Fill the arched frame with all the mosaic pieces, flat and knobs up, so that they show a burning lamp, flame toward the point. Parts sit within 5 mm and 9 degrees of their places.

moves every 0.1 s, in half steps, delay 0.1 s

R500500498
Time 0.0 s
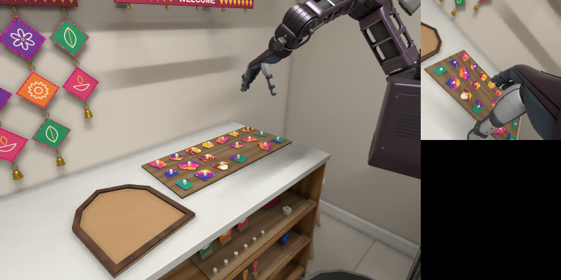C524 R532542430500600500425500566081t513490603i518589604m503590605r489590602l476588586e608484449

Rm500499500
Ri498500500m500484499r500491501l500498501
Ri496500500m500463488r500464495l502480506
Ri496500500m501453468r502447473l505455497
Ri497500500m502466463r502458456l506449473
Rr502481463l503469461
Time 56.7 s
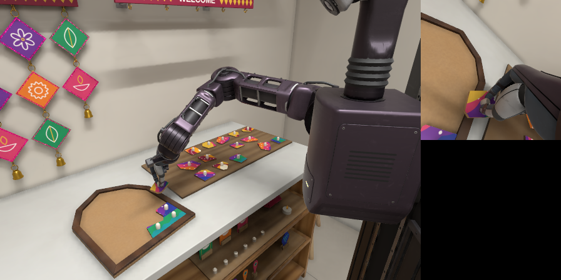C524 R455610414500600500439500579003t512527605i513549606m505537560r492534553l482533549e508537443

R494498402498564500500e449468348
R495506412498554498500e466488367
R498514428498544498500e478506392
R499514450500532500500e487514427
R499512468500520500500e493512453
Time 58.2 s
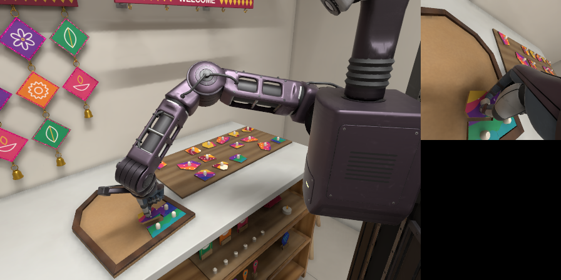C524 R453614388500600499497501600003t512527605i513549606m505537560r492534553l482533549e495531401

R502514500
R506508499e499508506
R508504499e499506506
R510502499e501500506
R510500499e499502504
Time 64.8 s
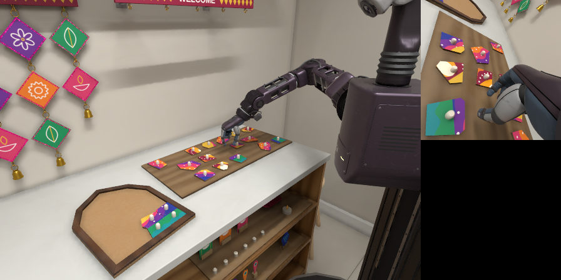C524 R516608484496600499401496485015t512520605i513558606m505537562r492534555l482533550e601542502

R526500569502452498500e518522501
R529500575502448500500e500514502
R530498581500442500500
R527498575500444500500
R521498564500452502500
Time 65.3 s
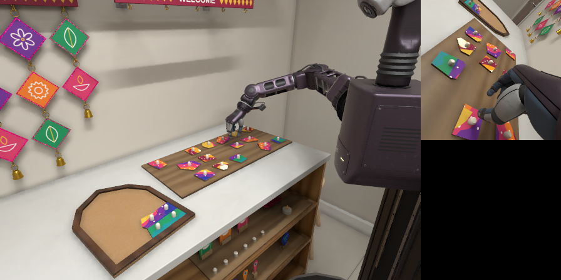C524 R523608504497600497418496443015t512520605i513558606m505537562r492534555l482533550e604547503

R517498544502466500500
R512498529502478500500
R506498515500488500500
hold
hold
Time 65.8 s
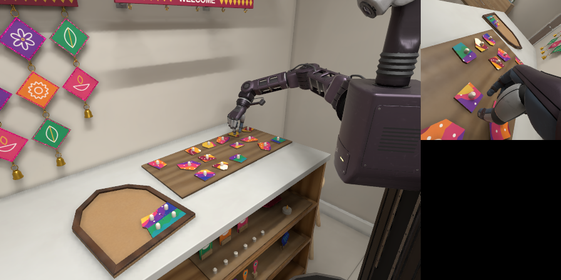C524 R527608514497600496434495425015t512520605i513558606m505537562r492534555l482533550e596546503

R502500498502500500500
hold
hold
R498506488
R496514474t501501500i500499500
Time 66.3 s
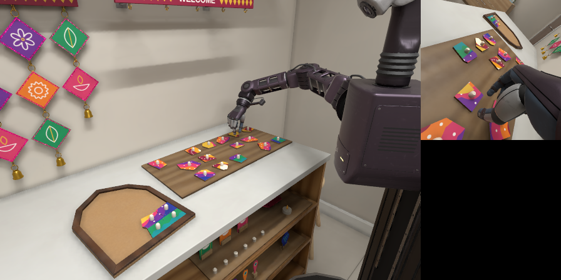C524 R527608514497600497434496425015t512520605i513558606m505537562r492534555l482533550e596546502

R497524466
R497528468t500502500i500497500
R499530476
R498530486
R499524494
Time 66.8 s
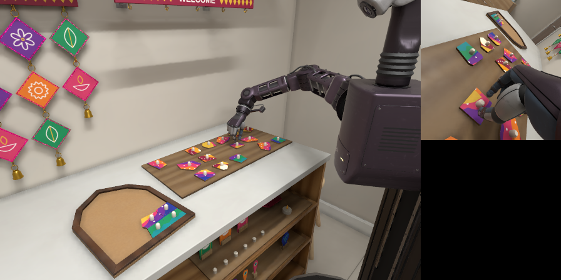C524 R526615507497600497434496425012t513522605i513556606m505537562r492534555l482533550e597547503

R500516498
R500508498
hold
hold
Rt500503500i500496500
Rt500506500i500494500
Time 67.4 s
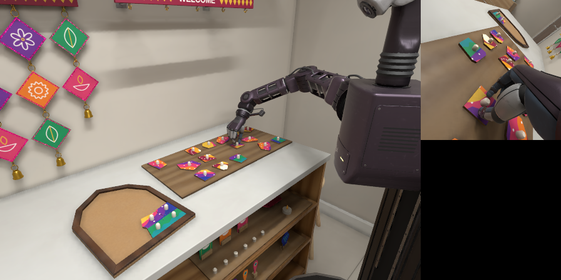C524 R526618507497600497434496425011t513522605i513556606m505537562r492534555l482533550e595549502

Rt500506500i500493500
Rt500506500i501493500
Ri501494500
R502500498t500503498i501496498m500500499
R502500498t500503498r500500499l500500499
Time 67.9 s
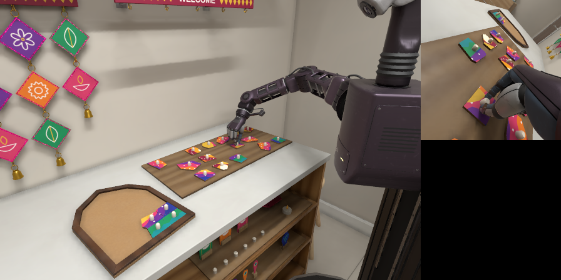C524 R526618507497600497434496425003t513528606i513549607m505537562r492534555l482533550e595548502

R502496498m500500498
R500488498
R500476498
R500466498
R502464498
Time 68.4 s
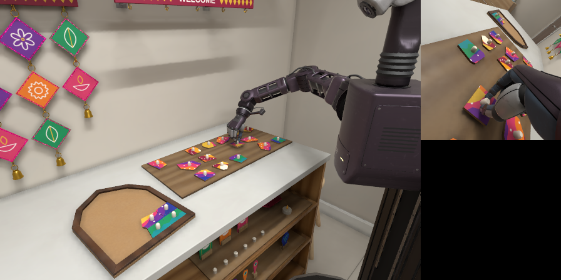C524 R526616507497600497434496425003t512527604i514549605m505537560r492534554l482533549e596548503

R502468498
R500478498
R500490498
hold
hold
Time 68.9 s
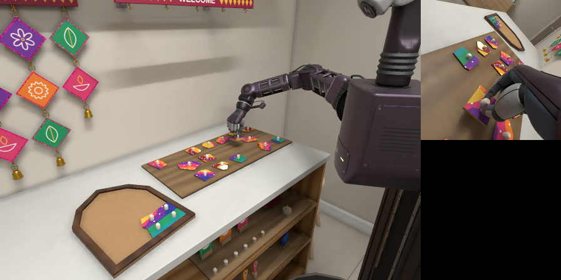C524 R526609507497600497434496425003t512527604i514549605m505537560r492534554l482533549e598547503

R487498480500506500500
R472498460500516500500
R457498438502526500500t501504500r500501499l501500499e500506502
R446500421502532500500e492504501
R434500407500538500500
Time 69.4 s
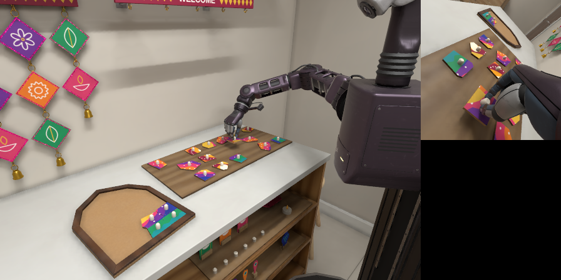C524 R521609500497600498426496433003t512527605i514549605m505537560r492534554l482533549e598547503

R426498398500542500500
R426498394500542500500e438484493
R428498397500540500500e428490488
R428500397500542500500e419504484
R426498394500544502500e407510475
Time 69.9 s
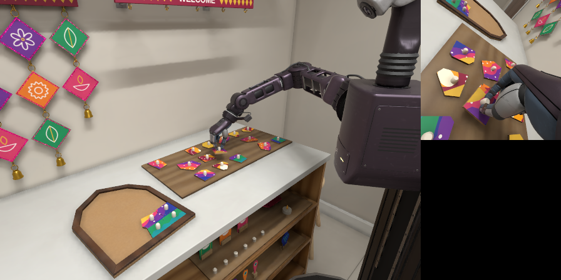C524 R503610475498600500408498462003t513527605i514549605m505537560r492534553l483533548e585544501

R424498392500546502500e396510463
R422498394500546500500e383510446
R422498394500546500500e381510433
R424498392500546500500e380508414
R424500392500546500500
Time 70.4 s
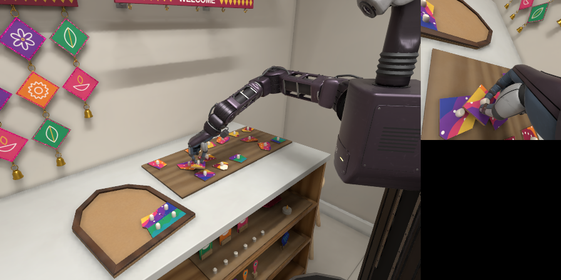C524 R483609447499600501400499500003t513527605i514549605m505537560r492534553l483533548e556547489

R424498394500546500500e394502384
R426496394500544502500e407500374
R426498394500544502500e417508359
R434506405500540500500e438518364
R444514421500532500500
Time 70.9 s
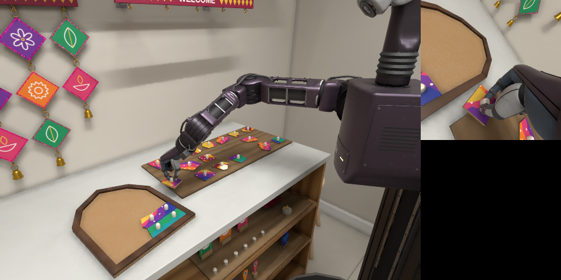C524 R463609419499600501408499540003t513527605i514549605m505537560r492534553l483533548e530548458

R461512443500524500500
R476510463500516500500
R489508481500508502500
hold
R500500500
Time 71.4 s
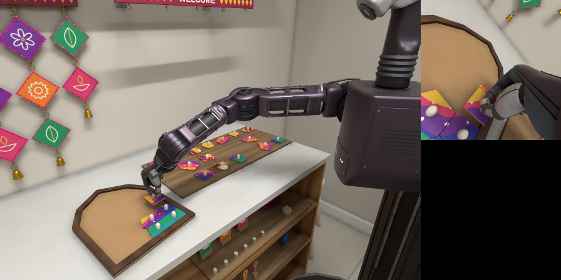C524 R453612405500600501418500558003t513527605i514549605m505537560r492534553l483533548e524554435

hold
hold
R500502500497498496500
R497508505495494491500
R497514505
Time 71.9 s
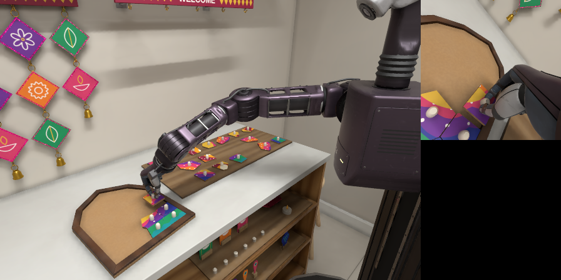C524 R453613406502600500418502557003t513527605i514549605m505537560r492534553l483533548e524554435

R500518502497498496500
R502516500
R502514498
R504510497
R506504499
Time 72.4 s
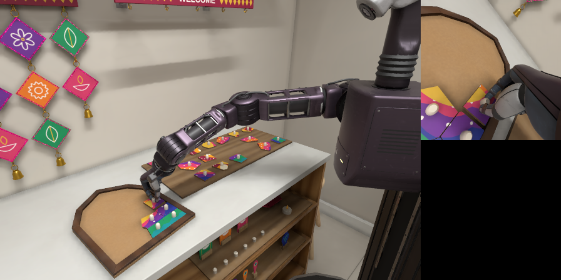C524 R453617406505600498417505555003t513527605i514549605m505537560r492534553l483533548e524557435

R508500501
R508500499
hold
R504502499t500503499i500498500
Rt500501500i500499500
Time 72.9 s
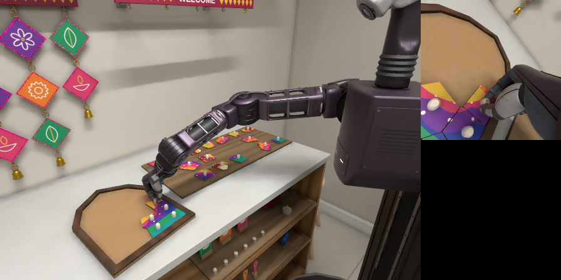C524 R454618406505600498417505555003t513527605i514549605m505537560r492534553l483533548e524557436

Rt500499500i500501500
Rt500497500i500503500
Rt500495500i500505500
Rt500494500i499508500m500500501r500500501l500500501
Rt500496499i499508499
Rt500499499i499507499m500500501r500500502l500500501
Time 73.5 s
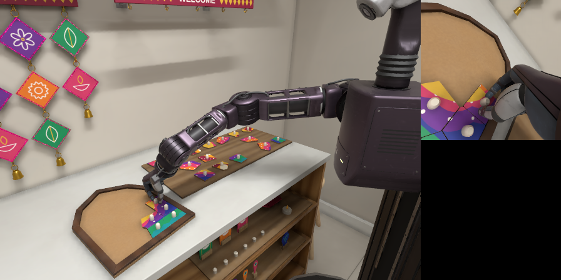C524 R454618406505600498417505555010t513523605i514553605m505537560r492534553l482533548e524557436

R500498498t500499500i499506500m500500501l500500501
R500490498i499502500l500500501
R502478498t500499500i500499501
R506466497505500507500r500499500
R510458499509500517500i500498500e500458516
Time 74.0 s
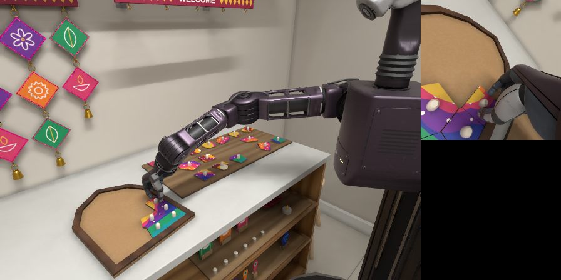C524 R454616406505600498417505555016t513520605i512560605m505537562r492534555l482533550e524556436

R526460500506500515500
R543468502503500506500
R535480501
R516490500e502458498
hold
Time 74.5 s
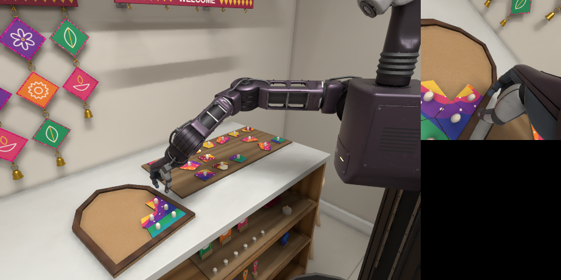C524 R460608407496600503417495555015t513520605i513559605m505537562r492533555l482533550e525548443

hold
hold
R512500516500496500500
R525500535500490500500
R541498559500484500500
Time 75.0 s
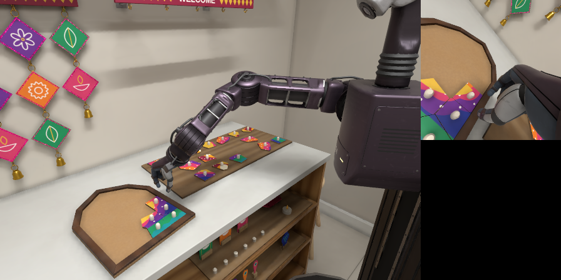C524 R461608408496600502416496554015t513520605i513559605m505537562r492533555l482533550e525543443

R554498577500478500500e541480599
R566498591500474500500e557474611
R571498599500472500500
R573500600500472498500
R574500602500472498500
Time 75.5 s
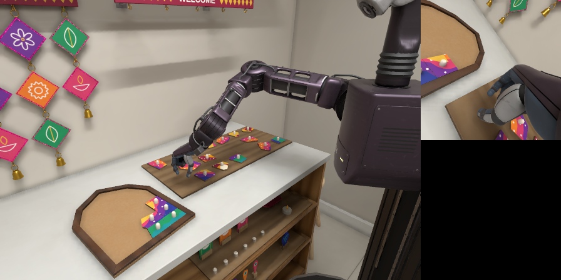C524 R475608429495600502407495537015t513520605i513559605m505537562r492533555l482533550e538538469

R572498603500472500500e609494597
R571498601500472500500e618506586
R574498602502472500500e631516578
R574500602502472498500e635530565
R574500602500472498500e639534550
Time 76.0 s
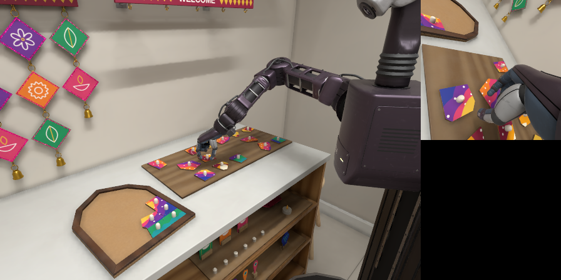C524 R494608456495600500401495512015t513520605i513559605m505537562r492533555l482533550e567539494

R572500605500470500500e632532533
R572498605502470500500
R572498605502470500500
R572498605502470500500
R572500603502470500500
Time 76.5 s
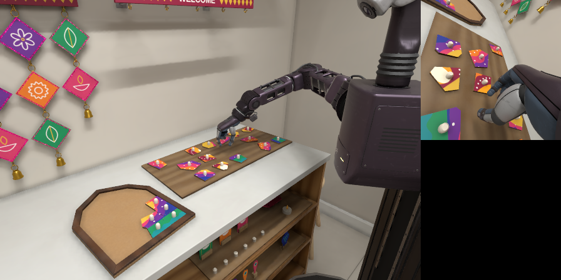C524 R513608484496600499401495486015t513520605i513559605m505537562r492533555l482533550e600547503

R573500600502470498500
R574500602500470498500
R571500601500470500500
R569498597502470500500
R559498584502472500500
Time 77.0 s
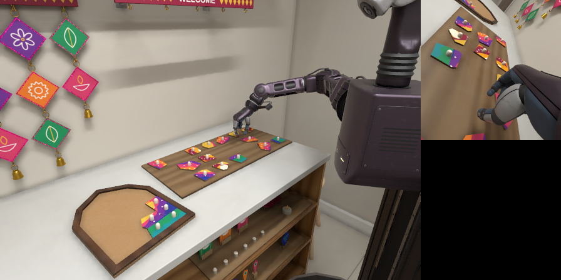C524 R532608511496600498408495461015t513520605i513559605m505537562r492533555l482533550e615552501

R549498570502478500500
R534500550502484498500
R521500531502490498500
R510500515
hold
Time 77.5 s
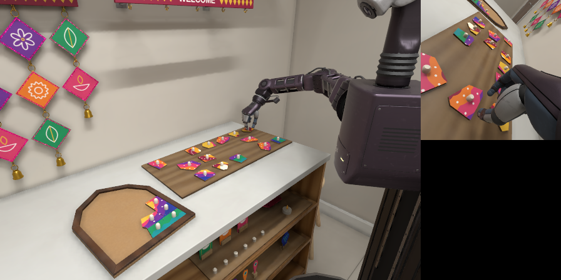C524 R544608528496600497416495446015t513520605i513559605m505537562r492533555l482533550e612551502

R500498498
hold
hold
hold
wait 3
R494508485
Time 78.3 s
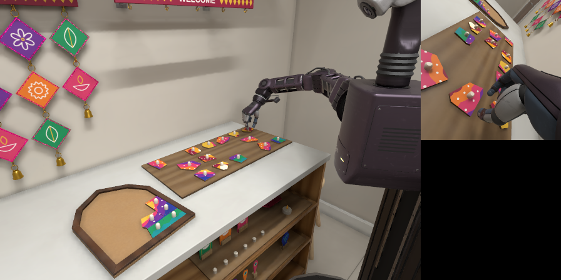C524 R544608529496600498416496445015t513520605i513559605m505537562r492533555l482533550e611551502

R490518473t500501500
R491528469498500500500t500503500i500498500
R494530471i500497500
R495530480i500498500
R497528490i499500500
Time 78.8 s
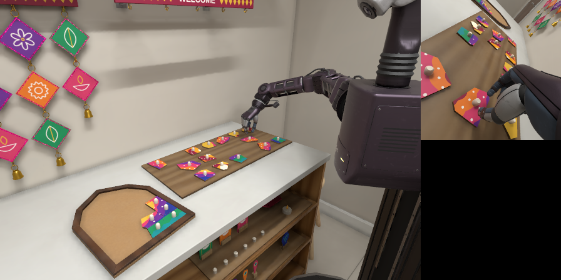C524 R542613524496600497416495445012t513522605i513557605m505537562r492533555l482533550e612551502

R497522496t500502500i500498500
R499514496t499500500i500499500
R500506498t500499500
Rt500499500
hold
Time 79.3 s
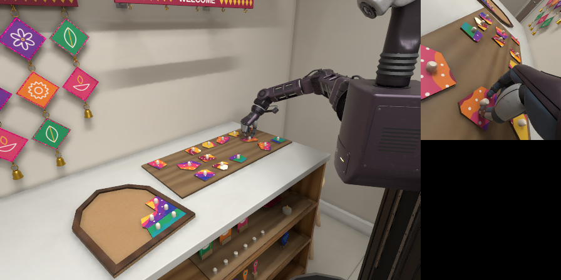C524 R542618523496600497416495445010t512523605i513556605m505537562r492533555l482533550e611552502

Rt500505500i500495500
hold
Rt500505500i500495500
Rt500505500i501495500
Rt500505500i501495500
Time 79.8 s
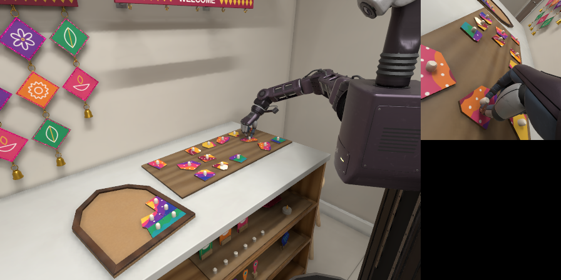C524 R542618523496600497416495445004t513528605i513551606m505537562r492533555l482533550e610552502

Rt500502499i500498499
Rt500502499i500498499m500500499r500500499l500500499
R502494498
R502484498
R500472498m500500499r499501499l500500499
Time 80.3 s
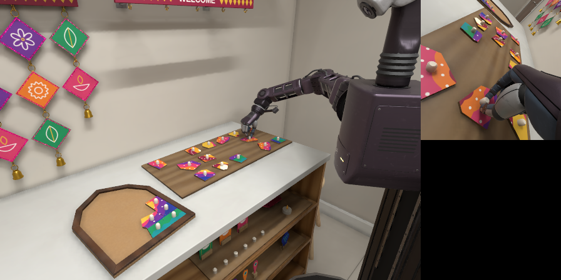C524 R542617523496600497416495445003t512528605i513550606m505537561r492533554l482533549e611552502

R500466498
R500466498
R500468498
hold
R500494498
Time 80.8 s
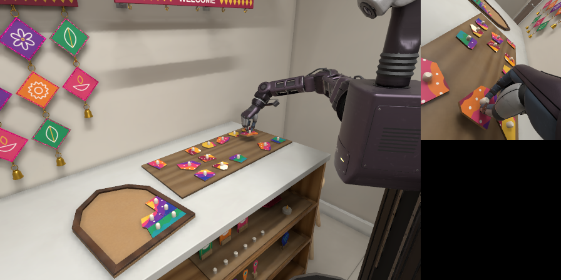C524 R542609523496600497416495445003t512528605i513550606m505537561r491534553l482533548e613551502

hold
hold
B502502500
B506508500
B512517500
B518526500
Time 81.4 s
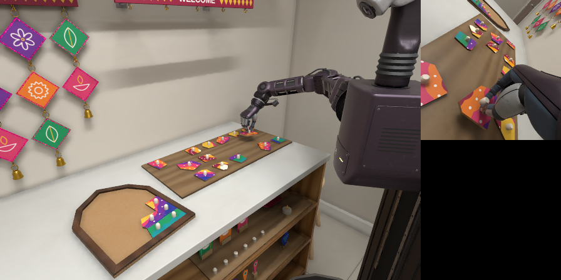C524 R540610521496600497416495445003t512528605i513550606m505537561r491534553l482533548e612551501

B524533500
R497498496 B529540500
B533546500
B536550500
B538552500
